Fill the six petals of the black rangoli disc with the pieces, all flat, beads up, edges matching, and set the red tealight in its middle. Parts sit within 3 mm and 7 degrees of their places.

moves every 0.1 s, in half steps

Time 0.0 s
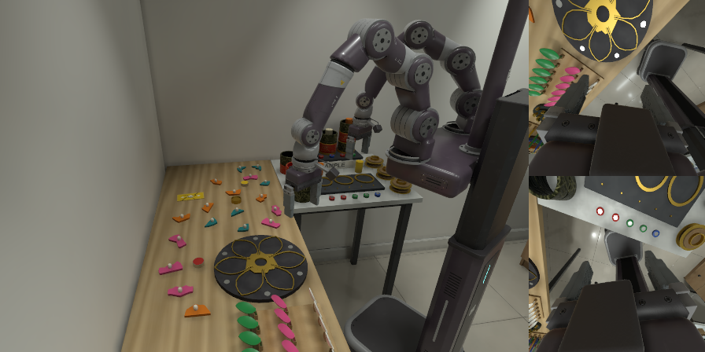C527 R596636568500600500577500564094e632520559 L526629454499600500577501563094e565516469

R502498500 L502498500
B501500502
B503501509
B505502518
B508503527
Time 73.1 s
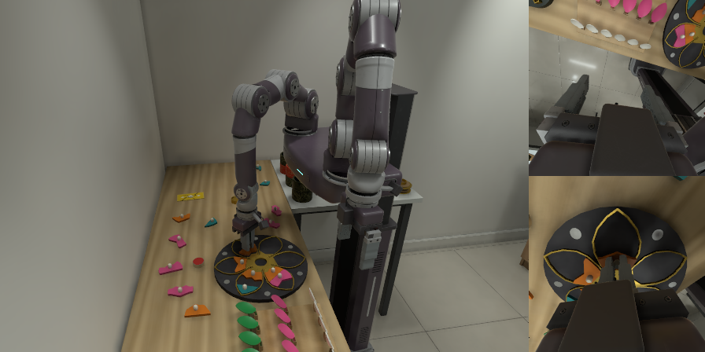C527 R485685479500600500563500577012e490559486 L550622397500600499475501597094e554504432

R502506500
R504504498
R504504498
R502506502
hold
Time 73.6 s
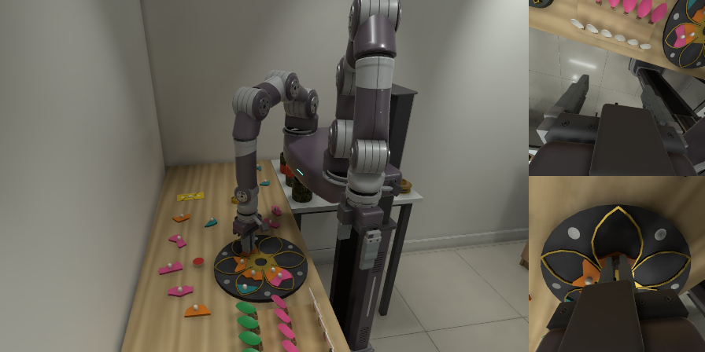C527 R485687478500600500563500577012e491561486 L550622397500600499475501597094e554504432

hold
R502502502
R502502502500500500510
R502504502500500500507
R500500500
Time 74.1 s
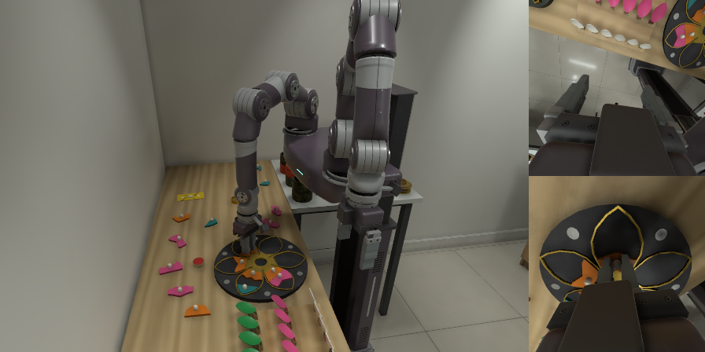C527 R486688478500600500563500577018e491561486 L550622397500600499475501597094e554504432

R500488502
R498476502
R491468505500492500500
R483468508500486500500
R487480508
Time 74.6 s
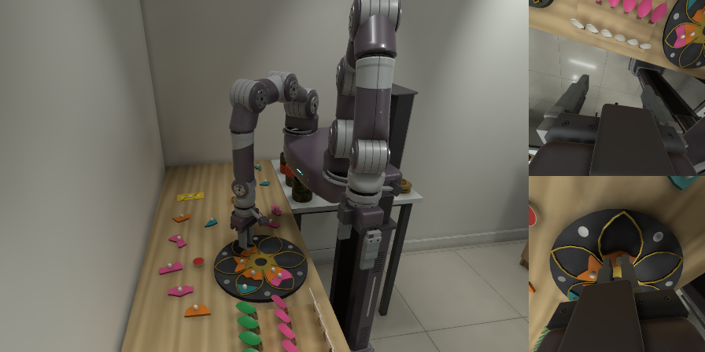C527 R483681479499600500559500581019e489555486 L550622397500600499475501597094e554504432

R496494504
hold
hold
hold
hold
R498498502500498500507
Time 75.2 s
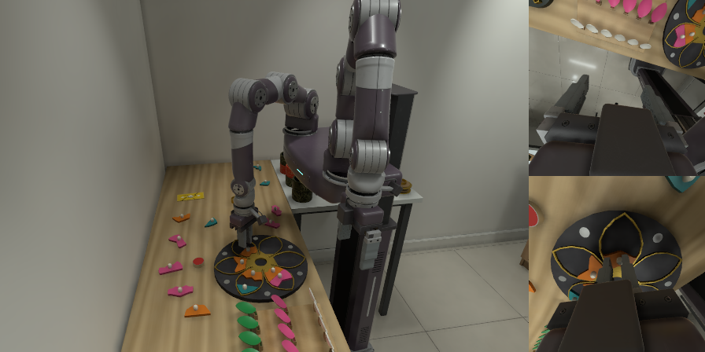C527 R483681479500600500558500581019e488555486 L550622397500600499475501597094e554504432

R485496506500490500500
R469496510500482500500
R463496512498478498500
R461494513500478498500
R442494517500468500500
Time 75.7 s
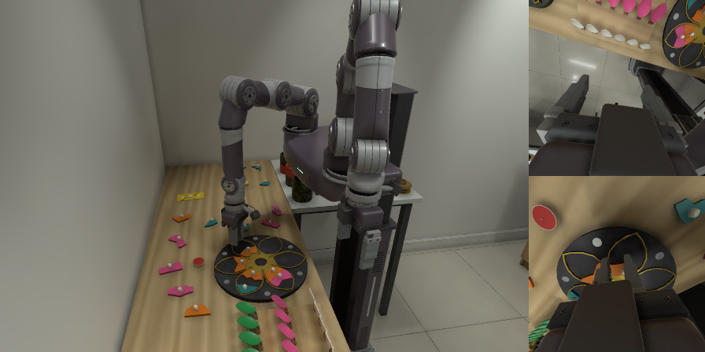C527 R474680482500600499543501590026e482554489 L550621397500600499475501597094e554503431

R410496523502450502500
R389498529504438500500e448516558 Le503518526
R381498530506436499500e457522561
R370494541510430499500
R359486549508426503500
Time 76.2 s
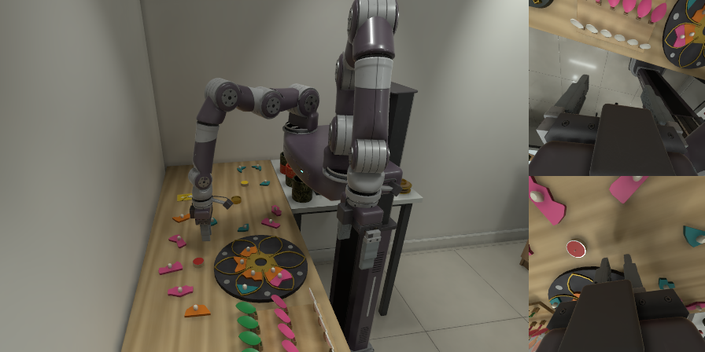C527 R444679489501600499488501599026e468558503 L550621397500600499475501597094e554506434

R379492536502434504500
R398498526500440502500
R412498522500448502500
R432498518500460502500
R451498514498472502500
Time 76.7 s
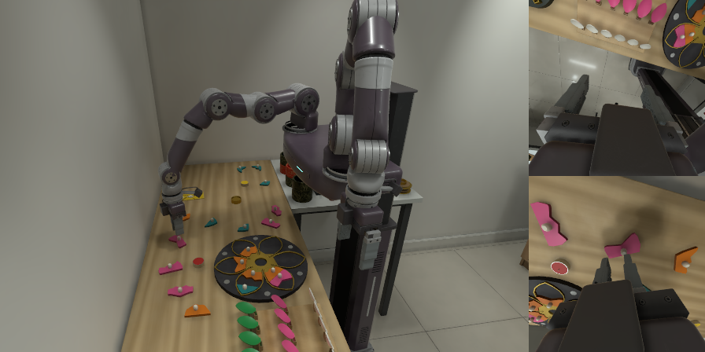C527 R420679496501600500445500584026e461568514 L550622397500600499475501597094e554505434

R471498507498482502500
R484500504500490502500
hold
hold
hold
R502498502
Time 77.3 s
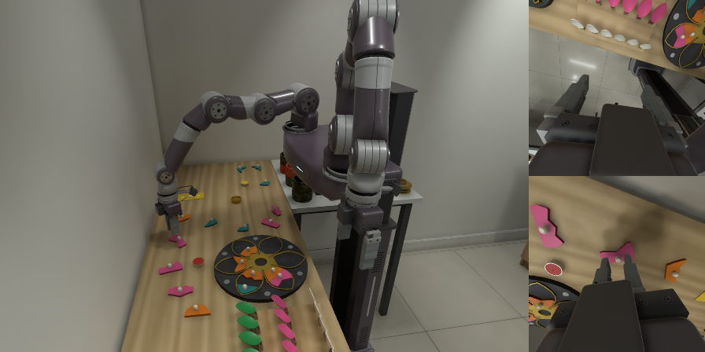C527 R417679496500600500440500580026e460571515 L550622397500600499475501597094e554505434

R509506507
R514518513
R516530512
R516536512
R509534507
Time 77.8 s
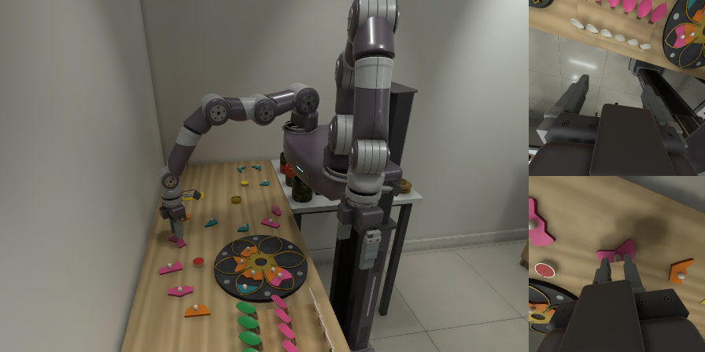C527 R420685498500600500440500580026e460574515 L550622397500600499475501597094e554505434

R504528504
R502520502
R502510502500500500482
R500502502
hold
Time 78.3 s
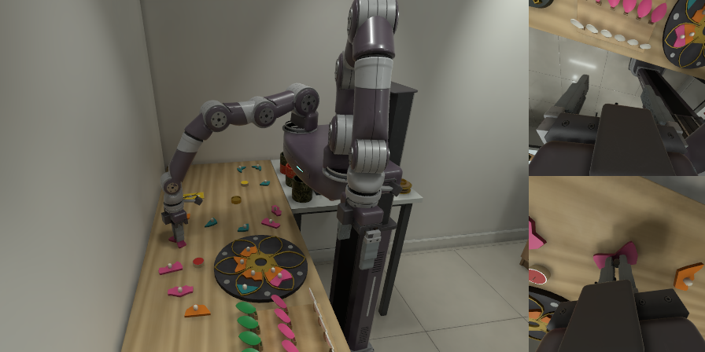C527 R420690499500600500440500580012e460578516 L550622397500600499475501597094e554505434

hold
R502498502498500500496
R502486502
R502472502500498500500
R508458499500490500500
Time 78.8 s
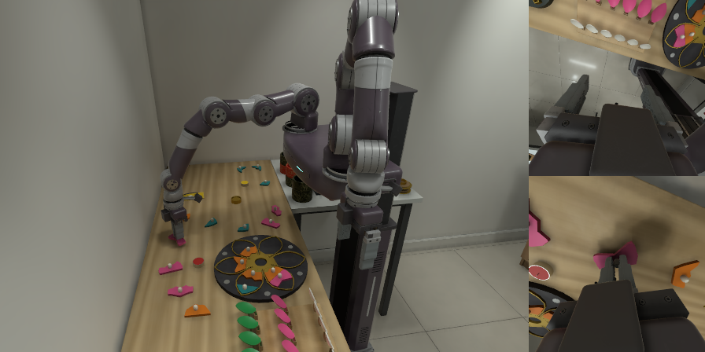C527 R420687499500600500440500580012e460575516 L550622397500600499475501597094e554505434

R524454495500478500500
R551458490500460500500
R581470484502442500500
R606484477502430498500
R622492474500422498500
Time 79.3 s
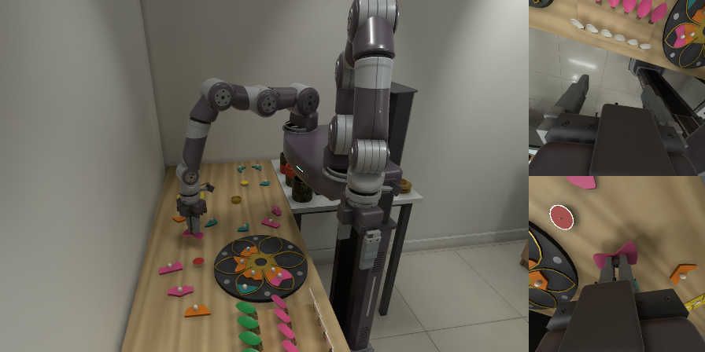C527 R440679494499600500409499542012e464559509 L550622397500600499475501597094e554505434

R628498473500418498500
R624500473500418498500
R620502476500420498500
R612502477500428498500
R594502481500440500500
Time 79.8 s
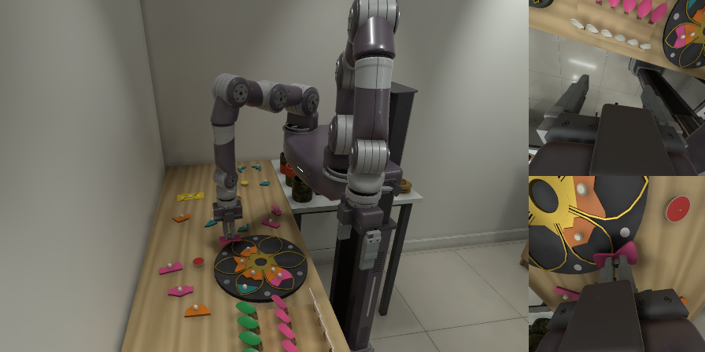C527 R471679486500600500404500472012e476553494 L550622397500600499475501597094e554505434

R575500485500452500500
R551500492500468500500
R530500496500482500500
R512504501500492500500
R504506502
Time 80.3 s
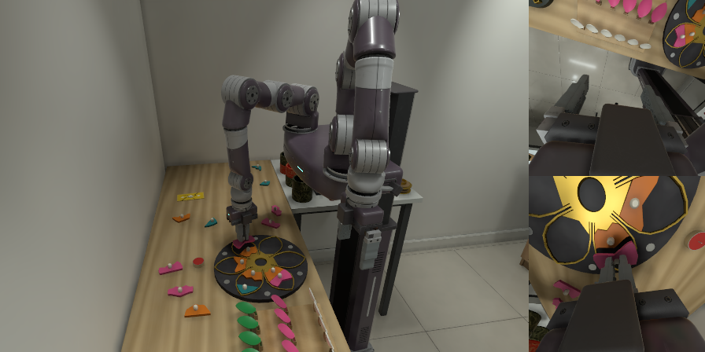C527 R481680485500600500412500453012e483553487 L550622397500600499475501597094e554505434

R500506500
hold
hold
hold
R500506504
R500514504
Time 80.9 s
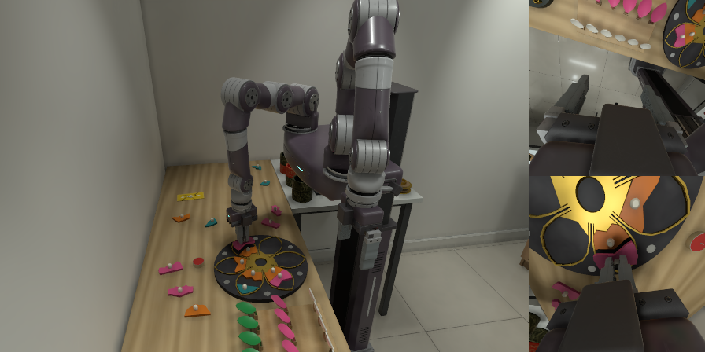C527 R481682485500600500412500453012e483554487 L550622397500600499475501597094e554505434

R500514504
R500512502500498500500
R500510502
R502510502
R502508502
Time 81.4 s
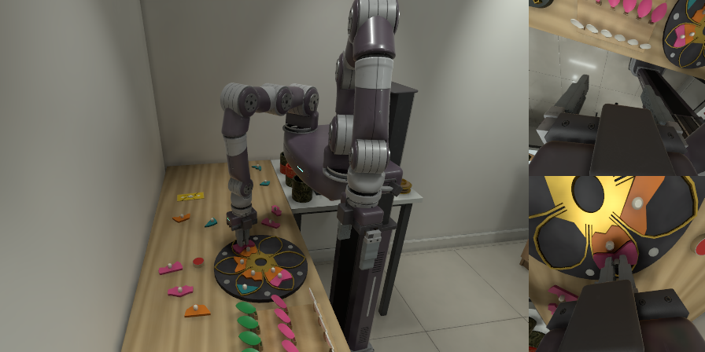C527 R480685485500600500412500452012e482558487 L550622397500600499475501597094e554505434

R502506502
R502504502
R502504500
R502506500
R502506502
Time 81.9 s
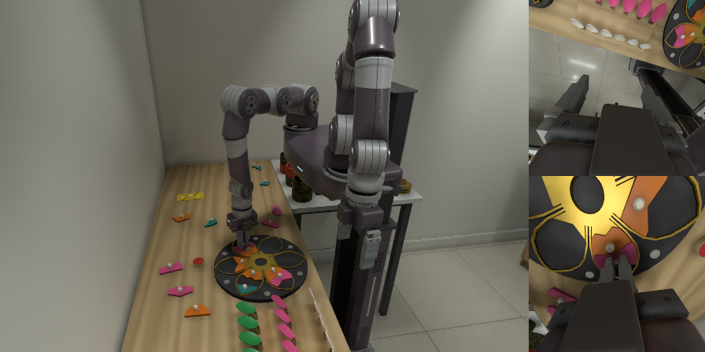C527 R481687485499600500412500452012e482560486 L550622397500600499475501597094e554505434

hold
hold
R502502502
R500500502500500498510
R500500502500500498507
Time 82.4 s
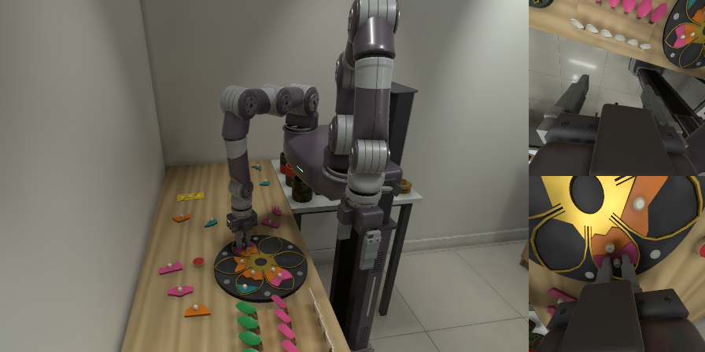C527 R481687485500600500412500452020e482560486 L550622397500600499475500597094e554505434

hold
hold
R502496502
R502486502
R500476502500502500500
